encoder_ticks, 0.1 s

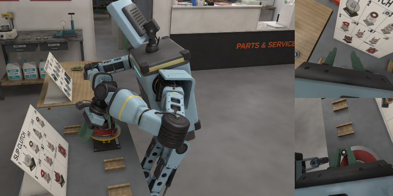R joints 90 14 -90 122 -116 60 21, 281 121 137, 0 59 -81, 100 0 0, 20. L joints 109 78 -82 133 -109 86 66, 428 360 254, 51 11 -86, 20 -98 0, 45. Torso joints 489. Base. Camera 391 1246 855, -22 -87 -44, -97 24 2
3077,2204,1020,3439,733,2733,2284,20,3291,2935,1110,3557,804,3024,2802,45,489,0,0,2048

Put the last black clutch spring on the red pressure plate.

3059,2206,1005,3432,711,2723,2279,16,3291,2935,1110,3558,804,3024,2802,45,489,0,0,2048
